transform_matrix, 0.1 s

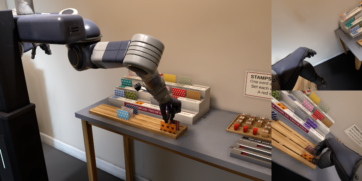R 347 -412 82, 6 -1 -100, 99 -14 6, 13, tips 15 33 125, 24 61 125, 7 61 125, -10 40 66, -21 39 59. L 372 349 320, 0 0 -100, -100 0 0, 96, tips 15 12 123, 21 -106 124, 4 -106 125, -13 -107 122, -28 -104 102. Base. Camera -626 -808 589, 82 47 -33, 48 -88 -5
right matrix: 0.139 0.988 0.061 0.347 0.990 -0.138 -0.007 -0.412 0.002 0.062 -0.998 0.082; gripper: 0.013; thumb: 0.015 0.033 0.125; index: 0.024 0.061 0.125; middle: 0.007 0.061 0.125; ring: -0.010 0.040 0.066; little: -0.021 0.039 0.059
left matrix: 0.000 -1.000 -0.003 0.372 -1.000 0.000 0.002 0.349 -0.002 0.003 -1.000 0.320; gripper: 0.096; thumb: 0.015 0.012 0.123; index: 0.021 -0.106 0.124; middle: 0.004 -0.106 0.125; ring: -0.013 -0.107 0.122; little: -0.028 -0.104 0.102
base: 0.000 0.000 0.000

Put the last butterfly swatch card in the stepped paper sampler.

right matrix: 0.139 0.988 0.061 0.347 0.990 -0.139 -0.007 -0.411 0.001 0.061 -0.998 0.079; thumb: 0.015 0.032 0.125; index: 0.024 0.062 0.126; middle: 0.007 0.061 0.126; ring: -0.010 0.040 0.065
